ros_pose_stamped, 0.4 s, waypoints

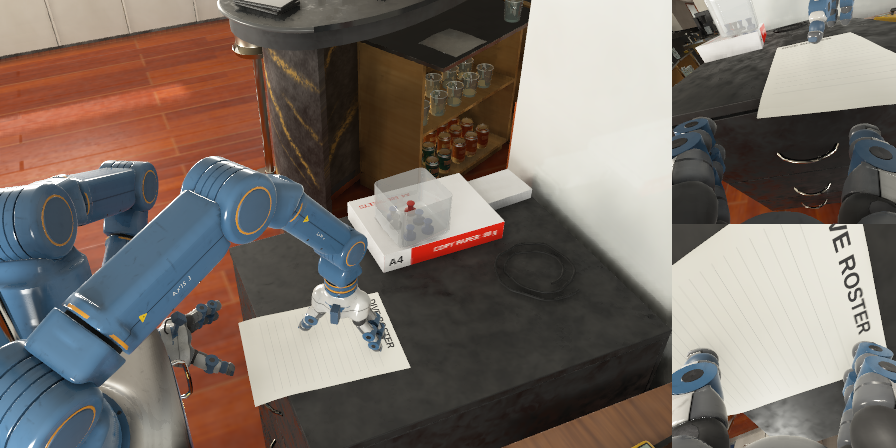R 492 109 51, -1 4 -100, 81 -59 -3, 115, tips 0 -72 116, 15 71 117, -15 71 117. L 271 222 4, 95 0 -31, -5 -99 -15, 115, tips 0 72 115, 15 -71 117, -15 -70 117. Camera 199 -733 1019, 26 74 -62, 93 -36 -4
right_pose: {position: {x: 0.4923, y: 0.1085, z: 0.0511}, orientation: {x: -0.892, y: -0.452, z: -0.004, w: 0.019}}
right_gripper: {position: 0.1146}
right_thumb: {thumb_x: 0.0000, thumb_y: -0.0720, thumb_z: 0.1156}
right_index: {index_x: 0.0152, index_y: 0.0707, index_z: 0.1173}
right_middle: {middle_x: -0.0152, middle_y: 0.0707, middle_z: 0.1173}
left_pose: {position: {x: 0.2711, y: 0.2225, z: 0.0037}, orientation: {x: -0.807, y: 0.064, z: -0.585, w: 0.046}}
left_gripper: {position: 0.1146}
left_thumb: {thumb_x: 0.0000, thumb_y: 0.0715, thumb_z: 0.1155}
left_index: {index_x: 0.0153, index_y: -0.0706, index_z: 0.1171}
left_middle: {middle_x: -0.0153, middle_y: -0.0700, middle_z: 0.1173}

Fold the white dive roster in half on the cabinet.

right_pose: {position: {x: 0.5290, y: 0.1032, z: 0.0528}, orientation: {x: -0.970, y: -0.243, z: -0.002, w: 0.032}}
right_thumb: {thumb_x: 0.0000, thumb_y: -0.0716, thumb_z: 0.1158}
right_index: {index_x: 0.0153, index_y: 0.0704, index_z: 0.1174}
right_middle: {middle_x: -0.0153, middle_y: 0.0704, middle_z: 0.1174}
left_pose: {position: {x: 0.2712, y: 0.2224, z: 0.0037}, orientation: {x: -0.807, y: 0.064, z: -0.586, w: 0.046}}
left_thumb: {thumb_x: 0.0000, thumb_y: 0.0707, thumb_z: 0.1160}
left_index: {index_x: 0.0153, index_y: -0.0700, index_z: 0.1175}
left_middle: {middle_x: -0.0153, middle_y: -0.0703, middle_z: 0.1172}
